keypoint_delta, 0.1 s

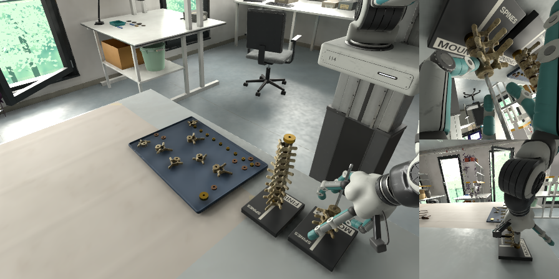R 293 510 434, -26 83 50, -38 -56 73, 54, tips 0 -35 146, 105 -34 136, 21 28 146, -21 29 147, -112 -36 130. Base. Camera 626, -1 59 81, 100 2 0

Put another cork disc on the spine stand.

R500469502504505490500504499t500500500i503499497m501500500r500500500l500500500
